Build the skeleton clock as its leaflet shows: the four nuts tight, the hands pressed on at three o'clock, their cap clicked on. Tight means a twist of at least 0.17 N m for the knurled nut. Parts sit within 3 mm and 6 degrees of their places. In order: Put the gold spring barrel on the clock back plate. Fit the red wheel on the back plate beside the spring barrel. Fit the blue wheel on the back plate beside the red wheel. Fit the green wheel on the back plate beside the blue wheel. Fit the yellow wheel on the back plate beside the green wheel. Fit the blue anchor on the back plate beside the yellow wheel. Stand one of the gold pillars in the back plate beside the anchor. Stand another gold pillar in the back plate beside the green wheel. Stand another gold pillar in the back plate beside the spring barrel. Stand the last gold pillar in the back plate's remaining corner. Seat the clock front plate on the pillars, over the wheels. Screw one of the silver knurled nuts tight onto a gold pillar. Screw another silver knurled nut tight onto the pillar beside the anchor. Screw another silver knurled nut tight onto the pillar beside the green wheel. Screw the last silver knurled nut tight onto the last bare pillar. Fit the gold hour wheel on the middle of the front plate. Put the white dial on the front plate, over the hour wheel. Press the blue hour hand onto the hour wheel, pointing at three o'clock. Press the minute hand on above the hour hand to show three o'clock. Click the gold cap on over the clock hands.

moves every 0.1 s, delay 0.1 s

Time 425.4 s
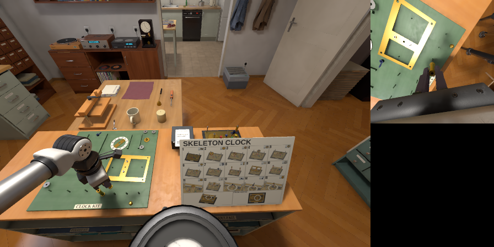C545 R426634307499600500567501426015e418550221

R538495541500499500500
R539500542
R540500541500499499500
R542500540
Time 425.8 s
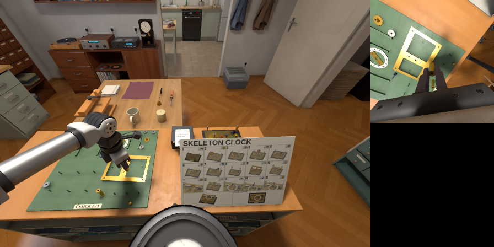C545 R441630323498600500568501427015e414548240

R543500538
R543500537501499500500
R543499536
R545499535
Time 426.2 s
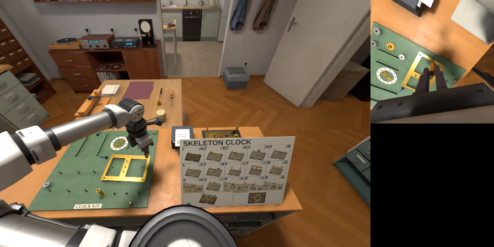C545 R458630340499600500569501427015e415549264

R546500535
R546500534500499500500
R546500534
R546500533
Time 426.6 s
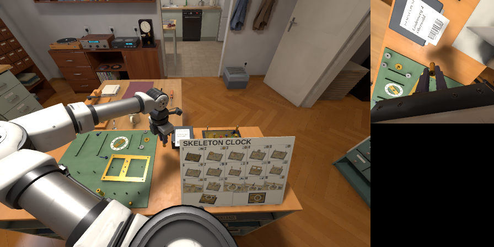C545 R477630354499600500569501428015e423549286

R546500533501499500500
R547499532
R547499532
R547500532
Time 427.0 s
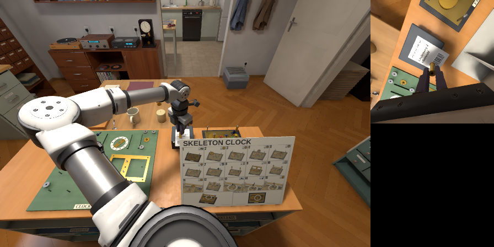C545 R496629368499600500570501429015e435551305

R547500533501499499500
R547500533
R546500532
R543501529
